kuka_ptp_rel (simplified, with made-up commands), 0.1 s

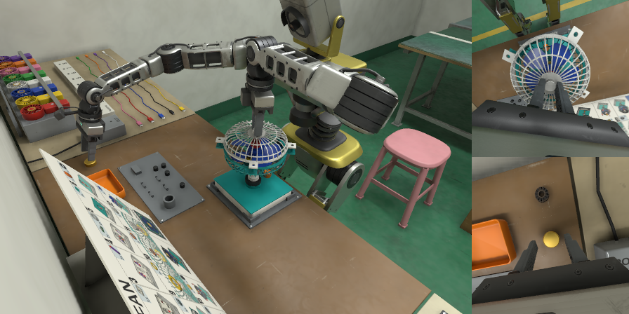R joints 83 43 -91 51 -93 66 8, 624 -394 48, 29 0 -96, 1 -100 0, 54. L joints 118 25 -87 122 -61 89 69, 275 41 239, 0 0 -100, 48 88 0, 21. Torso joints 341. Base. Camera 780 585 718, -49 -61 -62, -79 61 2

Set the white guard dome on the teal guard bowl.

L: PTP_REL {A1 -0.20, A2 -0.01, A3 -0.21, A4 0.21, A5 -0.32, A6 -0.23, A7 0.12}
L: GRIP(0.0)
